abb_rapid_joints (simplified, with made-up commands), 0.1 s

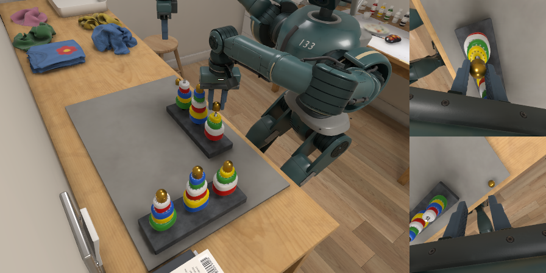R joints 134 52 -119 95 -64 95 53, 452 -300 256, 0 -1 -100, -27 -96 1, 35. L joints 114 26 -101 107 -69 84 150, 396 58 178, 0 0 -100, 95 -30 0, 25. Torso joints 318. Base. Camera 717 672 700, -31 -65 -69, -93 37 6
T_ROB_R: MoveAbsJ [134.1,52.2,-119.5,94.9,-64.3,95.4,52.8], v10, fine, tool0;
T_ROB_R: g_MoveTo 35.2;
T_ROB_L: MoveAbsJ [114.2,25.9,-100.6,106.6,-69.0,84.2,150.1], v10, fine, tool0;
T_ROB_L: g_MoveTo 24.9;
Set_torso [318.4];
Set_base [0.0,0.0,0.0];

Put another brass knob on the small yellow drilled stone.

T_ROB_L: MoveAbsJ [113.4,26.4,-101.3,107.5,-70.1,83.4,150.3], v50, fine, tool0;
T_ROB_L: g_MoveTo 0.0;
Set_base [-0.1,-0.2,0.0];
